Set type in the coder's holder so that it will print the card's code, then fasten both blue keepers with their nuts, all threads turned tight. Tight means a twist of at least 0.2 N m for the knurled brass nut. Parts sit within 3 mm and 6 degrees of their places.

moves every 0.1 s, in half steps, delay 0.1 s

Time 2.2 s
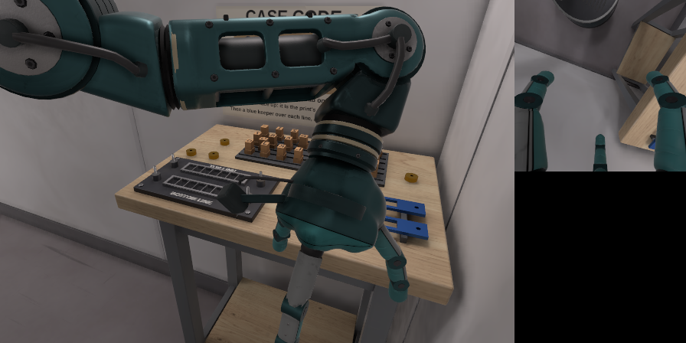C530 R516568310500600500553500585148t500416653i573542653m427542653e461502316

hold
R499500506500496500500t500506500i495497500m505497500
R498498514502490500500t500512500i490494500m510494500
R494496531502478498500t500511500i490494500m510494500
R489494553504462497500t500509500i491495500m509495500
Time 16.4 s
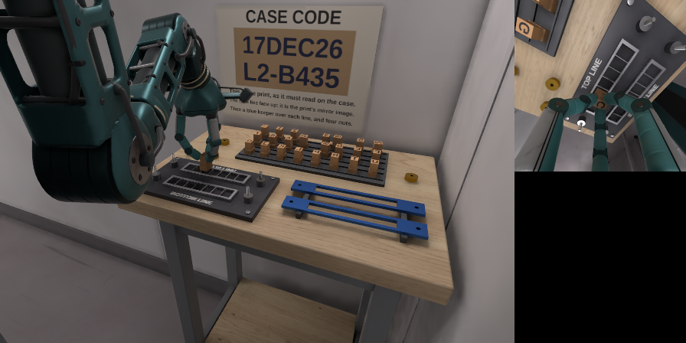C530 R471572401499600499460499408015t500486652i514508652m486508652e459533322

R500508500
hold
hold
Rt500503499i494497497m506497498
R500500500500502500500t500501499i498499499m502499499
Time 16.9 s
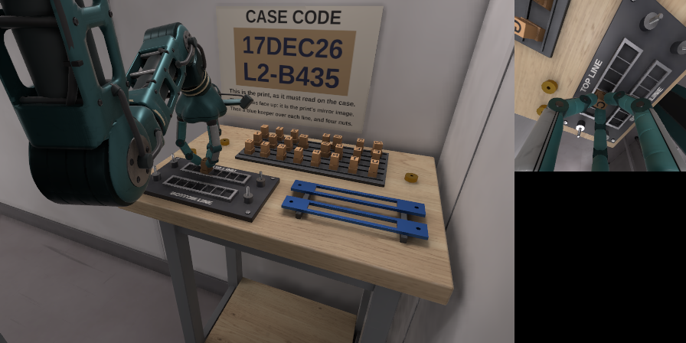C530 R471574401500600499460499408015t500486652i514508652m486508652e459533322

Rt500499500i501500500m499500500
Rt500499500i501501500m499501500
Rt500498500i501501500m498501500
R500498500t500497500i502501500m498501500
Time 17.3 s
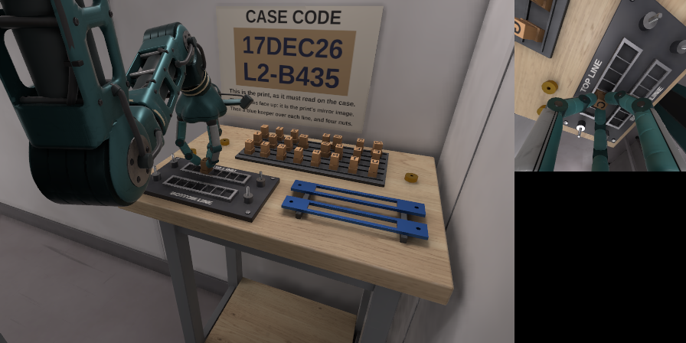C530 R471574401499600499459499409018t500485652i515509653m484509653e459533322

R500484500t500494500i505503500m495503500
R500470500500502500500t500494500m496502500
R506466501501514504500m498501500
R516468502503532506500
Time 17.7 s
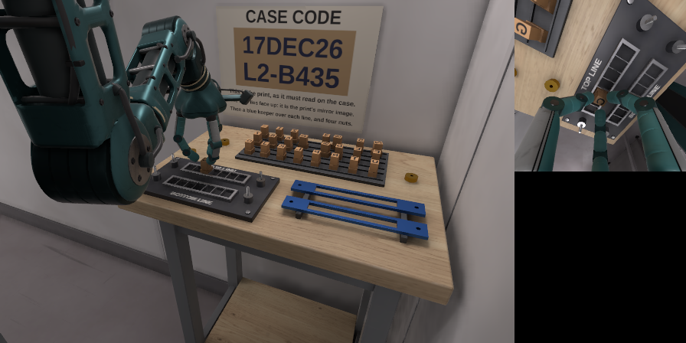C530 R471570401499600499458499409028t500478652i519511653m480512653e459533323

R534474504506562513500
R546482506508588517500t500502501i498499500m502499500
R554492505511604522500t500502499i496497498m504498498
R556498505513612522500t500501500i498499500m502499500
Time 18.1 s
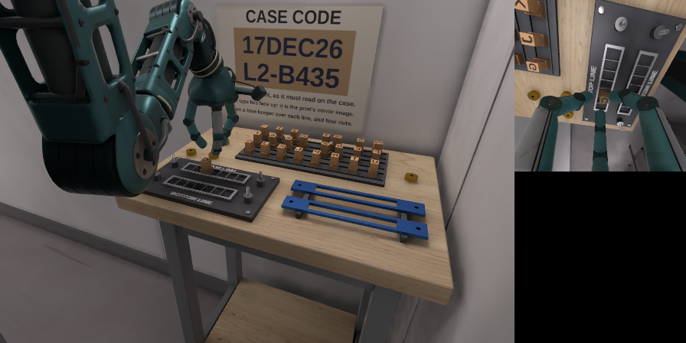C530 R478565402490599508419496441028t500478652i520511653m481511653e460533328

R554500505513614522500
R554500505515616522500t500500501
R556500505519614521500
R558500507525612521500
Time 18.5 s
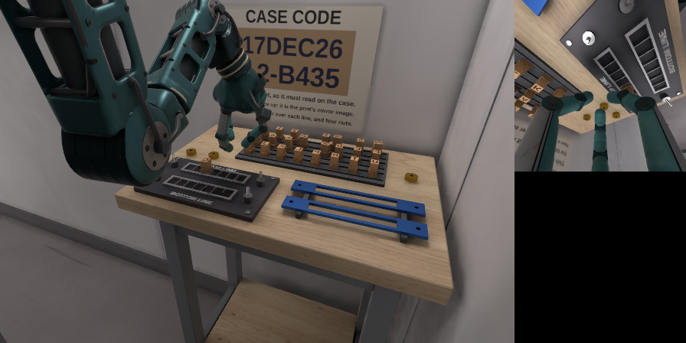C530 R490565403488595529404482520025t500479652i518511653m482510653e462533332

R558502506534610521500
R560502506540608519500
R560502506541606524500
R559502508543604528500
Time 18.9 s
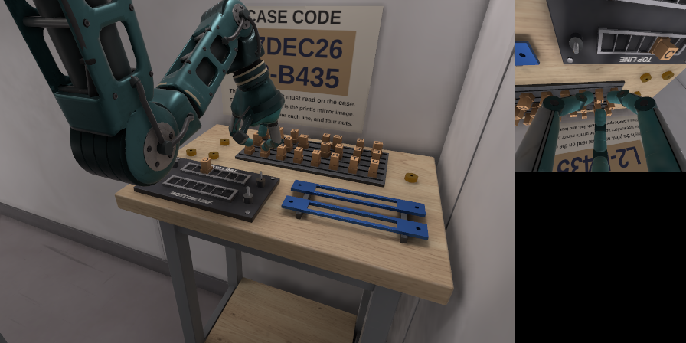C530 R503565405508583555450456574025t500479653i518511653m482510653e464533331

R561500510542606532500
R563500510540604537500
R563500510535602543500
R563500510530604548500
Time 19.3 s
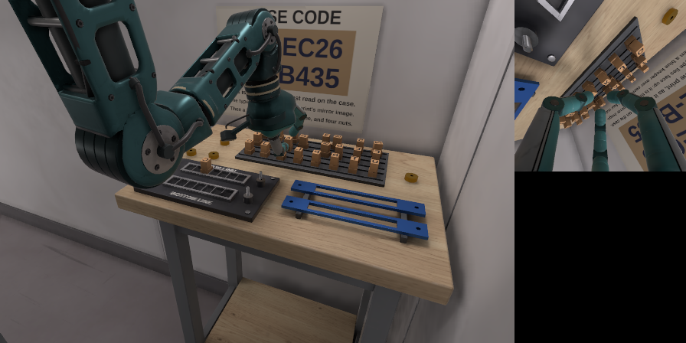C530 R517565408535571561524430567025t500479653i518511653m482510653e467532333

R563498510524604549500
R565498511517602553500
R567498513509602556500
R567496513499604556500
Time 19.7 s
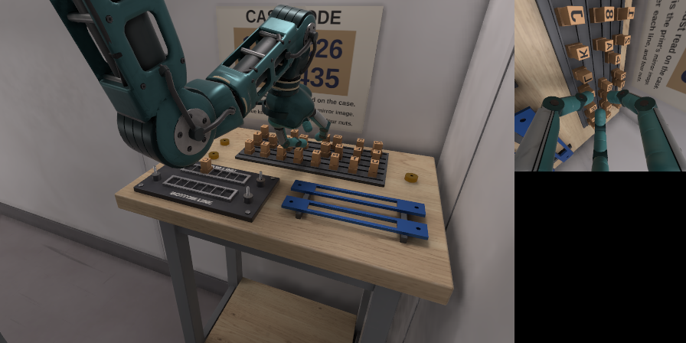C530 R531565410547579540582444514025t500479653i518511653m482510653e479528344

R567496515489604553500
R565498512486604549500
R559498510497608538500
R554500507511610522500
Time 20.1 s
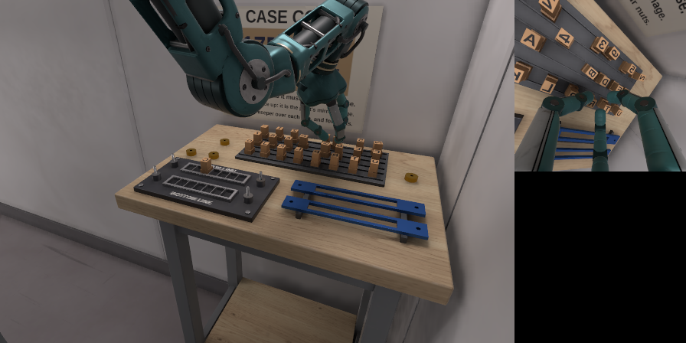C530 R545565412530595502582475449025t500479653i518511653m482510653e496516357

R552502505517610512500
R548506504515600510500
R538514505511576507500
R524522503508548503500
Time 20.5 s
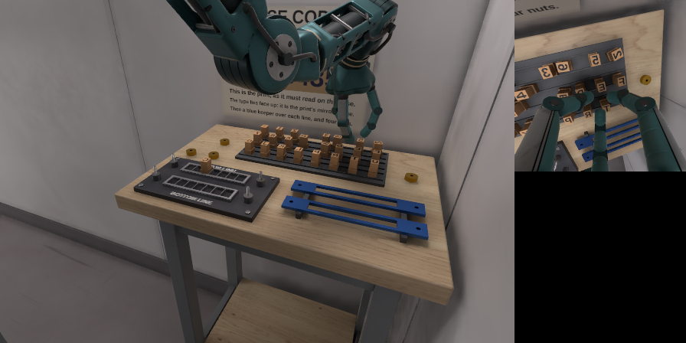C530 R555565413516598493525489404025t500479653i518511653m482510653e501513357

R512522502504522501500
R502518498
R500508498
R498504498
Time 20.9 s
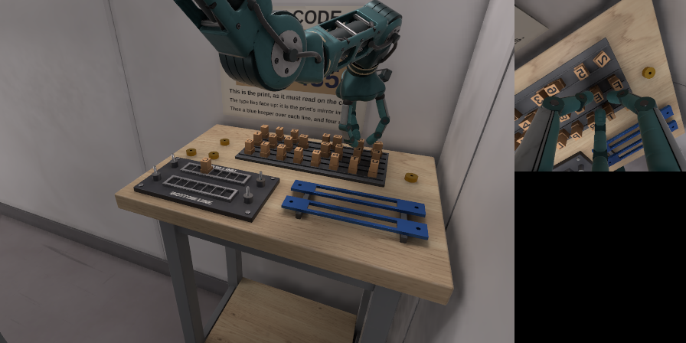C530 R557569414514599493511492401025t500479653i518511653m482510653e501513357

hold
hold
R500504500
R500510500
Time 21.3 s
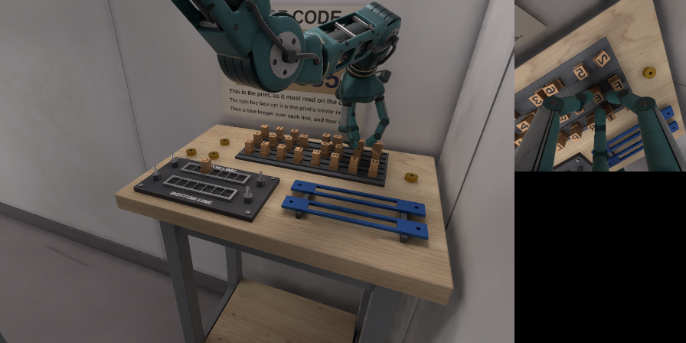C530 R557570413514599493511492401025t500479653i518511653m482510653e501514357

R498518500
R500522502
R500522502502502500500
R500518502t500503500i497498500m503498500
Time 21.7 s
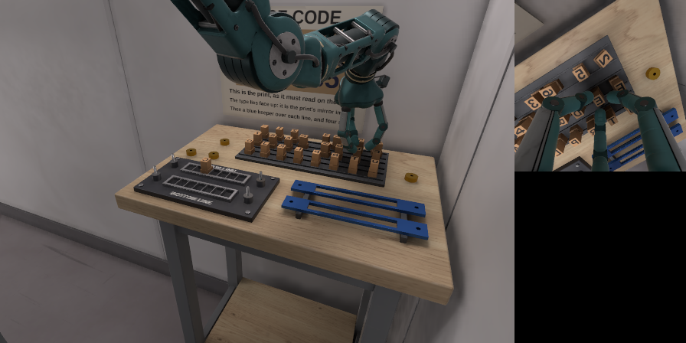C530 R557574414514599493511492401025t500479653i518511653m482510653e501514357

Rt500505500i495497500m505497500
R500502500t500505500
Rt500500499i495497500m500500499
Rt500503499i499499500m503498499
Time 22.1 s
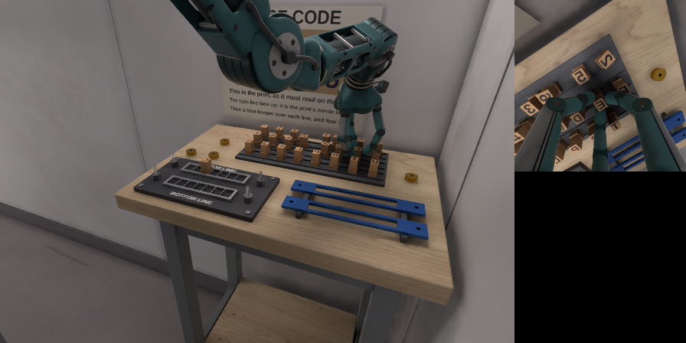C530 R557575414514599494510493401019t500482653i514508653m484509654e500514357

Rt500506497i495497497m507496496
Rt500510496i492495495m512493495
Rt500508497i493496496m510494495
R500500500
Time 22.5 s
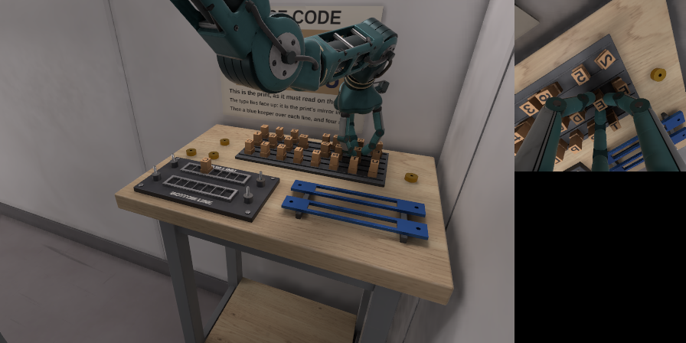C530 R557575414514599494510493401017t500482653i512507652m484509653e500514357

Ri495497497
hold
hold
R500486500
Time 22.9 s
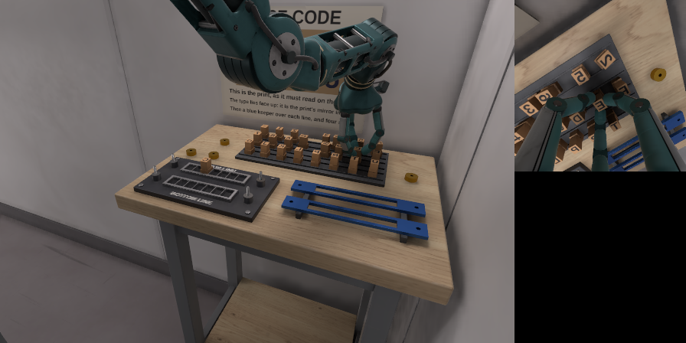C530 R557575414514599494510493401017t500482653i512507652m484509653e500514357

R500470500
R496454499
R488446496
R463454493
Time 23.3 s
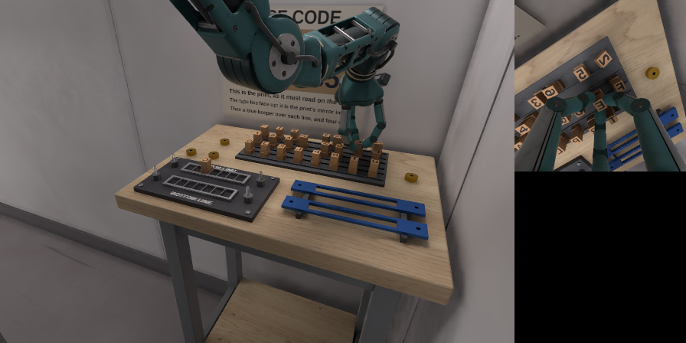C530 R556568414514599494510493401017t500482653i512507652m484509653e500515356

R433474487t500509496i494496497m511493495
R407490484500500502500t500510496i493496496m512492494
R396496480t500511495i492495495m513491493
R392500480499500504500m513491493
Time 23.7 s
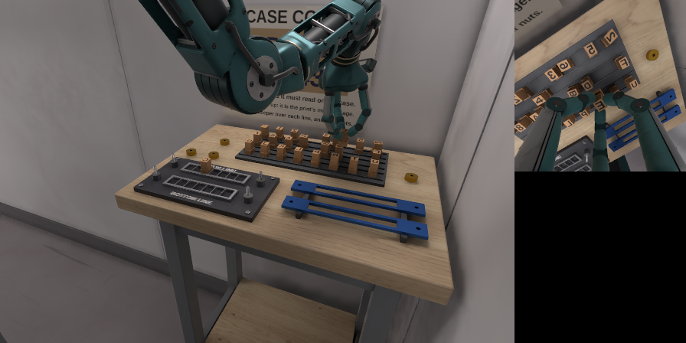C530 R541563411514599495510493401016t500483653i512507651m485509653e488523350

R392502480i492496496m512491493
R394502480499500504500m512491493
R391502482m512491493
R392502480499500504500m512491493
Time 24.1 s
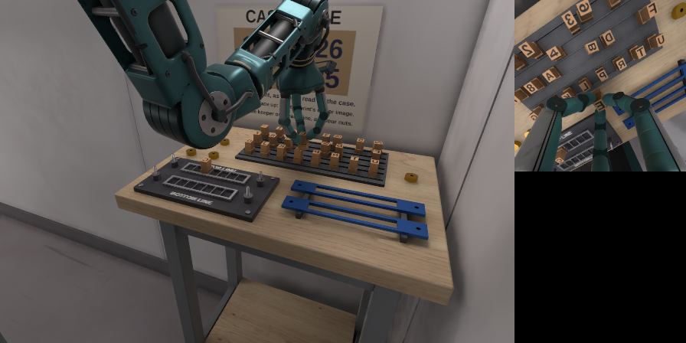C530 R518563406512599495510494401016t500483653i512507651m485509653e474530342

R392500480m512491493
R394500480499502504500m512491493
R394500480t500509496i494497497m510492494
R397502483501500504500t500510496i493496497m512491494
